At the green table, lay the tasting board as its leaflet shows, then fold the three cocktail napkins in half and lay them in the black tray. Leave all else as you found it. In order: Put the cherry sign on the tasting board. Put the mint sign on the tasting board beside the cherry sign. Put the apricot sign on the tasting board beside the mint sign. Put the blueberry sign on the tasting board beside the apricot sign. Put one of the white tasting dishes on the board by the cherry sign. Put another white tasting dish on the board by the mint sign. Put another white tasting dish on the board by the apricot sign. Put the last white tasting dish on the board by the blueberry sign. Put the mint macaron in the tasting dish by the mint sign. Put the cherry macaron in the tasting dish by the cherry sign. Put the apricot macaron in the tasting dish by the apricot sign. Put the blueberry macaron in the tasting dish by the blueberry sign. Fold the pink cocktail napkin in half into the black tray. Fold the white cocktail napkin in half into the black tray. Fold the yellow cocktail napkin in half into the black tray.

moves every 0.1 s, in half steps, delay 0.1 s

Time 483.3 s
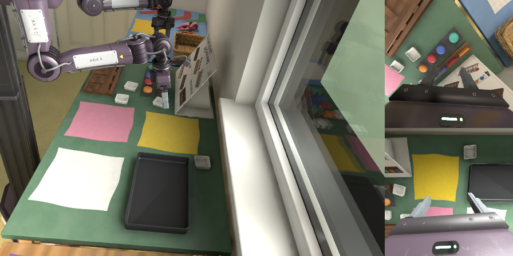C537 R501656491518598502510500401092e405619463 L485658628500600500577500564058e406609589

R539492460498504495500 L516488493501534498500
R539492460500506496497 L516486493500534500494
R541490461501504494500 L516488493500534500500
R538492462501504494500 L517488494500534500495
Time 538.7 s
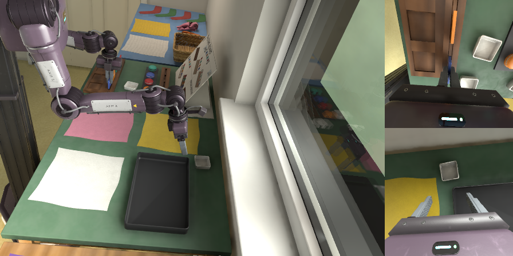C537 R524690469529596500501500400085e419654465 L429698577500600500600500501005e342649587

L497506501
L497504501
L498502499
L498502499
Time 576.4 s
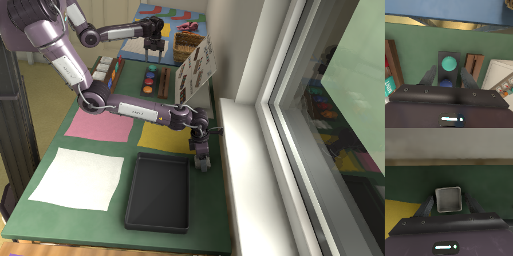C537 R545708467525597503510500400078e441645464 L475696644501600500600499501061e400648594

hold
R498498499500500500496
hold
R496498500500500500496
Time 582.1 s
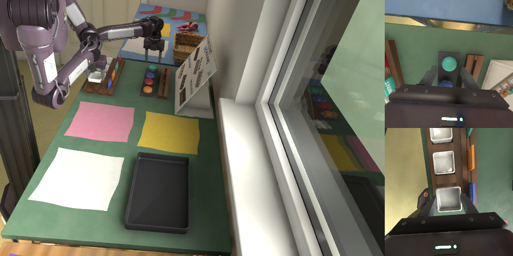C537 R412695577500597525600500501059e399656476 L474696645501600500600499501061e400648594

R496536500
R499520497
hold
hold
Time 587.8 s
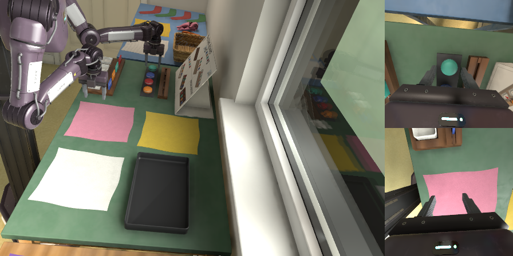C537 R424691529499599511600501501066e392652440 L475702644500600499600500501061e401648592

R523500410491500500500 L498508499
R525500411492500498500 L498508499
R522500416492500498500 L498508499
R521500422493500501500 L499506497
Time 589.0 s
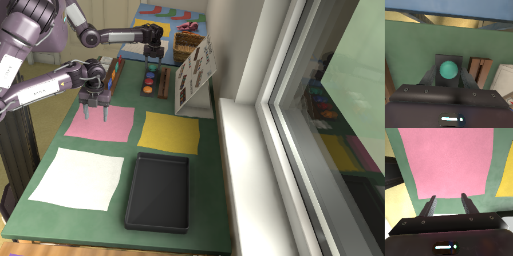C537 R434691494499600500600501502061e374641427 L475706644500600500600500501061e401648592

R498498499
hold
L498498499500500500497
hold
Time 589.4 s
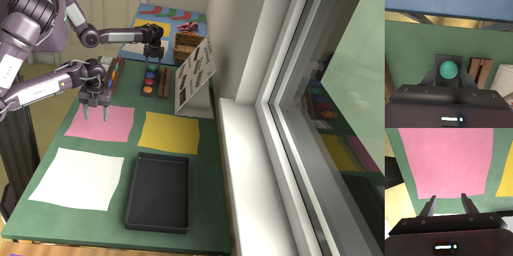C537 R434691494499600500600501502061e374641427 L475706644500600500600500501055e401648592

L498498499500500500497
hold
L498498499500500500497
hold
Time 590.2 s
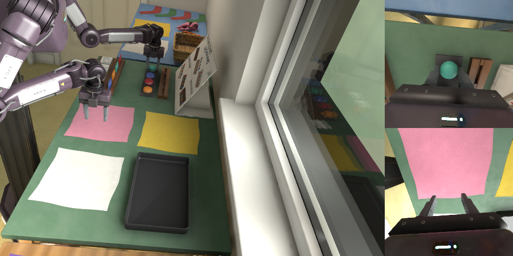C537 R434691494499600500600501502061e374641427 L475706644500600500600500501044e401648592

hold
L498498499501500498497
hold
L498498499500500500496
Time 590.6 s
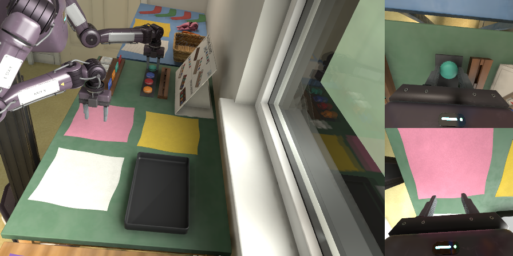C537 R434691494499600500600501502061e374641427 L475706644500600500600500501043e401648592

L498498499500500500509
hold
L498488499
L498472499
L498456499
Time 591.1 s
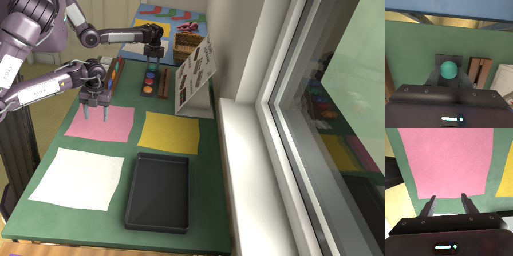C537 R434691494499600500600501502061e374641427 L475704644500600500600500501043e401648592

L497446498
L487444495
L469446489
L452460484e463512504
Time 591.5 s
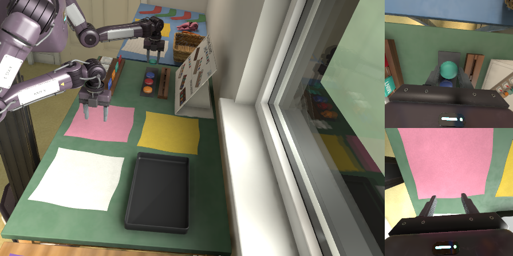C537 R434691494499600500600501502061e374641427 L474695644501600501600499501044e399648594

L440480480
R498500499 L435496477
L433500476
L433500476
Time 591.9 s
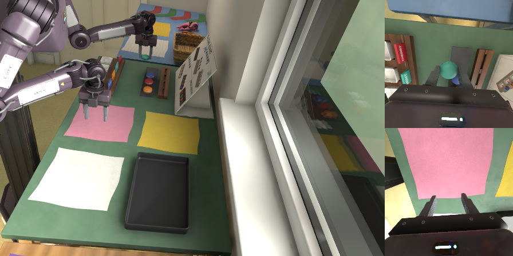C537 R434691494499600500600501502061e374641427 L462689640501600501600499501044e388652592

L435500477
L433500476
L433498476
L432498478
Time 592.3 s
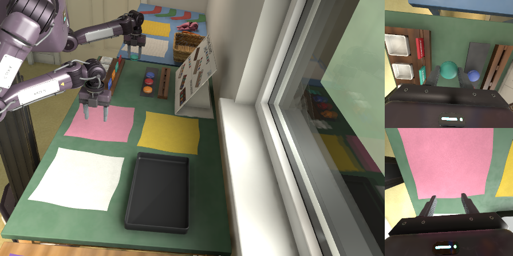C537 R434691494499600500600501502061e374641428 L448690635501600501600499501044e375655587

L432500478e444502477
L433500476e444498477
L434498479
L434498479
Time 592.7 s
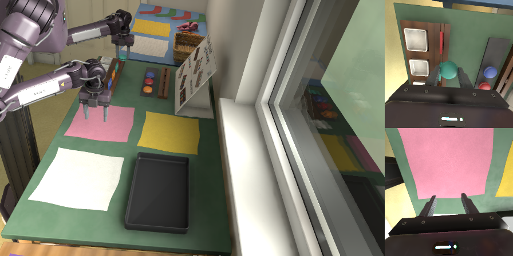C537 R434691494499600500600501502061e374641428 L431689629501600501600499501044e359655578

L433500476
L433502476
L435504477
L446516481
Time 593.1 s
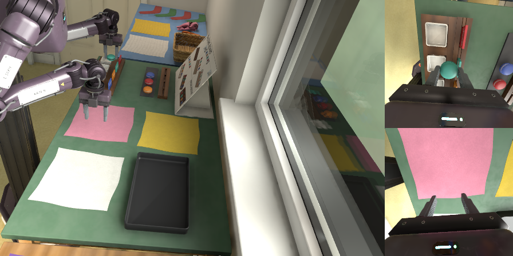C537 R434691494499600500600501502061e374641428 L419690625501600500600499501044e351653571

L464532487
L481538494
L492536498
L498524499
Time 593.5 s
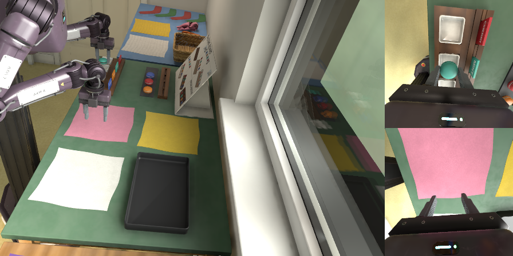C537 R434691494499600500600501502061e374641428 L410695622500600500600500501044e347651561

hold
hold
hold
L499502502
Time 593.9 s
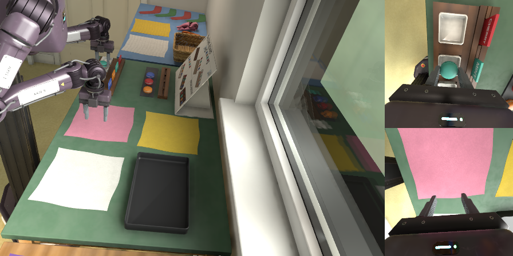C537 R434691494499600500600501502061e374641428 L410699622500600500600500501044e347651560

L499508502
L498512499
L498512499
L498510499
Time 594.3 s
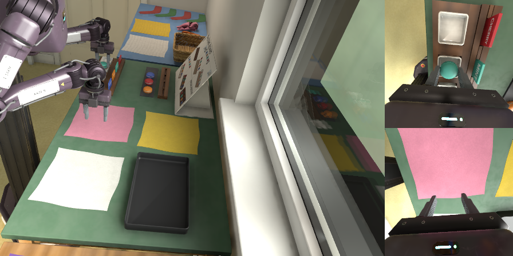C537 R434691494499600500600501502061e374641428 L410701622500600500600500501044e348651559

L500508500
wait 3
L498498499500500500514
hold
hold
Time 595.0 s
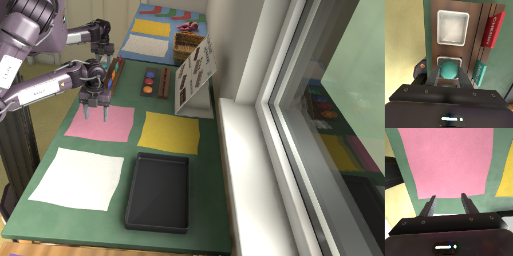C537 R434691494499600500600501502061e374641428 L410702622500600500600500501044e349651558

hold
hold
hold
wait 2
L498482499e493500512
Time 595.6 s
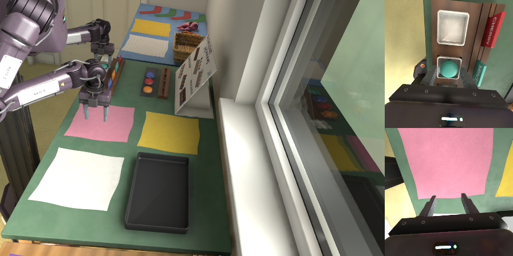C537 R434691494499600500600501502061e374641428 L410702622500600500600500501058e349651558

L498464499500500500503e487500523
L506454497e487500532
L520452493e494502538
L544468488e507508545
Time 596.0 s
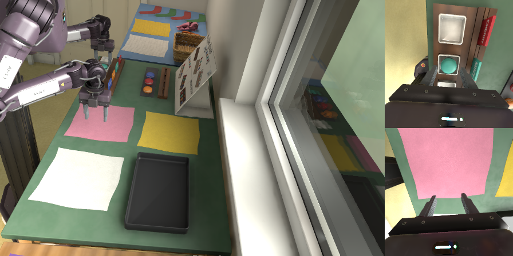C537 R434691494499600500600501502061e374641428 L412694622500600500600500501060e346651565

L563486483e521512549
L568496481e532512546
L571498480e537510540
L569500479e544510536
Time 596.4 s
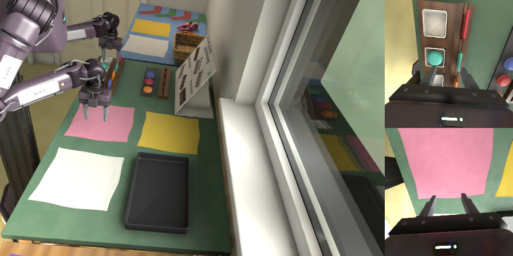C537 R434691494499600500600501502061e374641428 L423691619500600501600500501061e349653573

L569498479e547510531
L569498479e551508527
L571498480e553506523
L571498480e558504519
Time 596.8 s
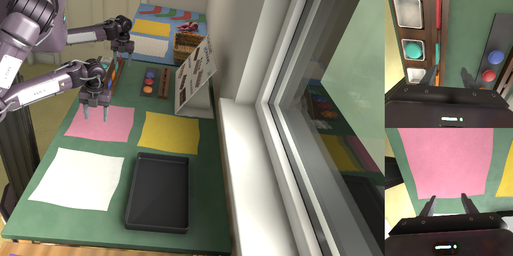C537 R434691494499600500600501502061e374641428 L441691614500600500600500501061e363655582

L569498479e558504515
L568498481e560502511
L568498481e561498509
L569498479e562494505
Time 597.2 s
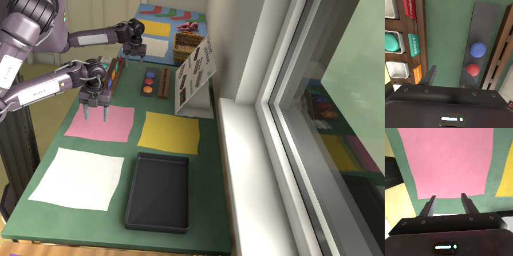C537 R434691494499600500600501502061e374641428 L455692611499600500600501501061e372656585

L569502479e562492500
L562516480e557494493
L552532486e545494486
L530546492e527498481
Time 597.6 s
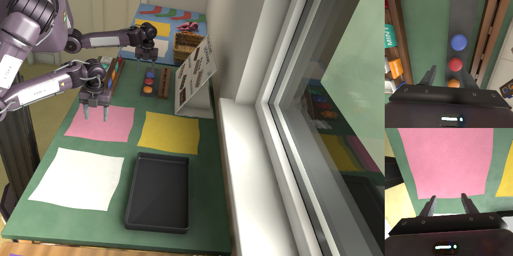C537 R434692494499600500600501502061e374641427 L471694606499600500600501501061e388654584

L509552496e510500478
L498544499e503502483
L498532499
L498516499
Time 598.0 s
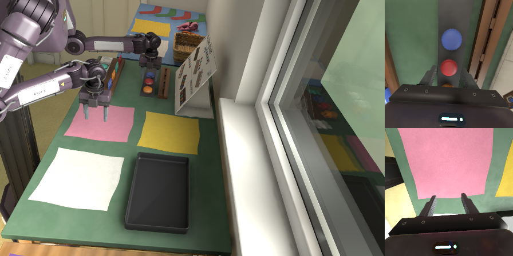C537 R434691494499600500600501502061e374641427 L474704605500600500600500501061e389654581

L498504499
hold
hold
L497498501498500499497
hold
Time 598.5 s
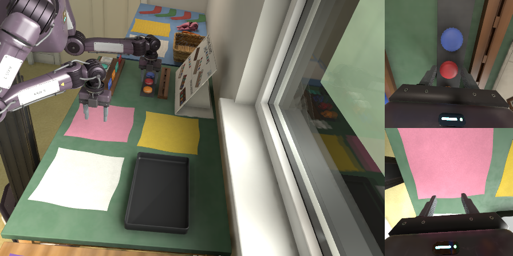C537 R434691494499600500600501502061e374641427 L474706605500600500600500501061e389654580

L498500499500500500500
hold
L500498500500500500497
hold
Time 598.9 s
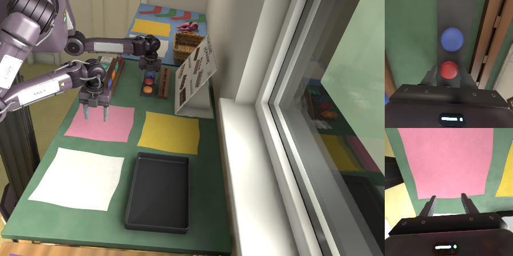C537 R434691494499600500600501502061e374641427 L474706605500600500600500501058e389654580

L498498499500500500497
hold
L497498501500500500497
hold
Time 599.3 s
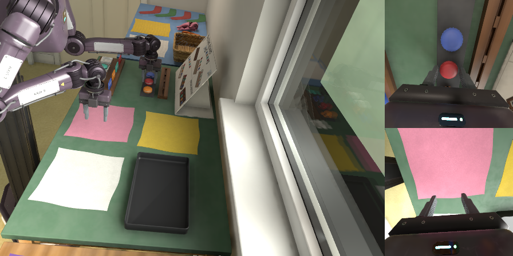C537 R434691494499600500600501502061e374641427 L474706605500600500600500501049e389654580

L498498499500500500497
hold
L498500499501500498497
hold
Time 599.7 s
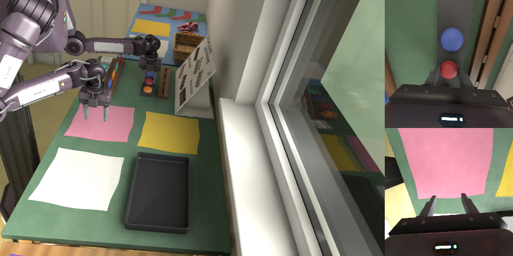C537 R434691494499600500600501502061e374641427 L474706605500600500600500501044e389654580

hold
hold
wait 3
L497482501
L497464501
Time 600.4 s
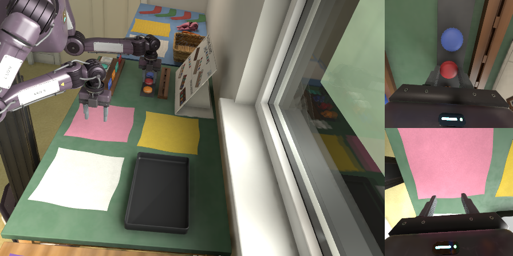C537 R434691494499600500600501502061e374641427 L474706605500600500600500501044e388654581

L499448502
L496442502
L481444510
L463452521
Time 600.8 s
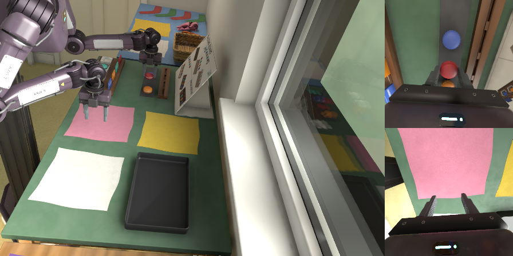C537 R434691494499600500600501502061e374641427 L474694606501600500600499501044e387654584

L448470530
L441490535
L437500538
L437500538e459504504
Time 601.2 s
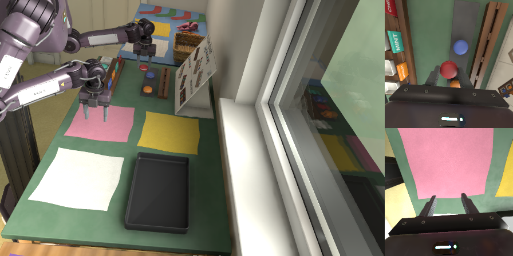C537 R434691494499600500600501502061e374641427 L462689613501600500600499501044e378655585

L438498536e460502502
L438498536
L437500538
L435500537
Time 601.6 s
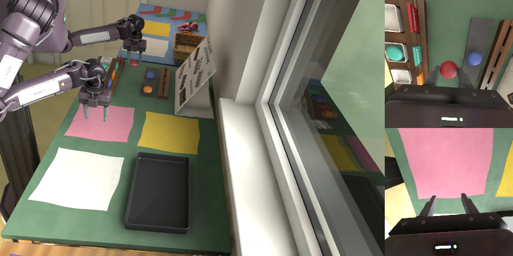C537 R434691494499600500600501502061e374641428 L451689620501600500600499501044e371656585

L436500535
L438498536
L440498537
L438500536
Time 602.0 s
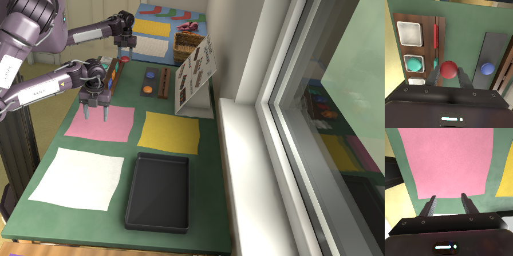C537 R434691494499600500600501502061e374641428 L437689628501600500600499501044e364656581

L437500538
L437498538
L438498536e499500477
L439500534e511502469
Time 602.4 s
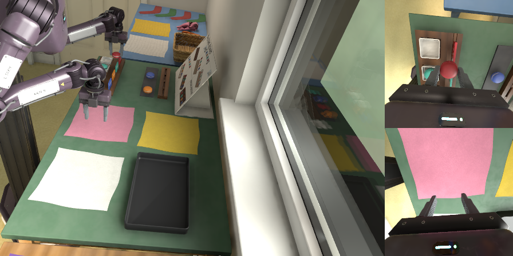C537 R434691494499600500600501502061e374641428 L423689637501600500600499501044e361656576

L445512533e519502467
L451526530e521500471
L470540517e518500476
L488548505e510500483
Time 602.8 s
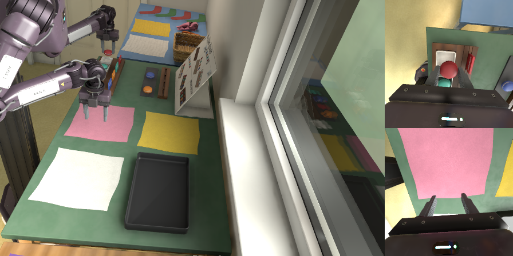C537 R434691494499600500600501502061e374641428 L411692644501600500600499501044e365656569

L496544500
L498532499
L498516499
hold
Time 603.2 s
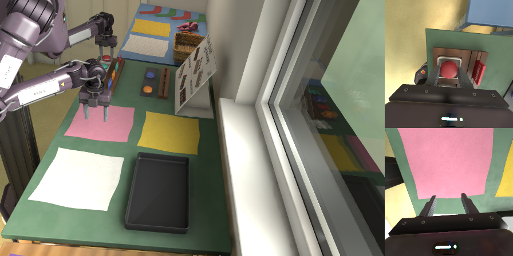C537 R434691494499600500600501502061e374641428 L410702645500600500600500501044e366656566

hold
L498500499500500500514
hold
hold
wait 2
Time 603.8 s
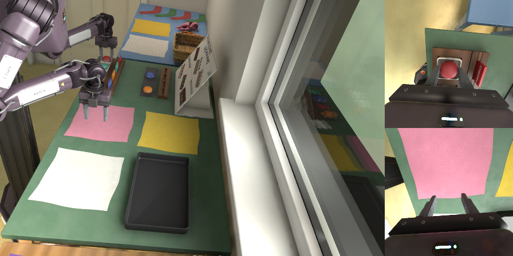C537 R434691494499600500600501502061e374641428 L410702645500600500600500501051e366656566

hold
hold
hold
L498480499
L499462497500500500503
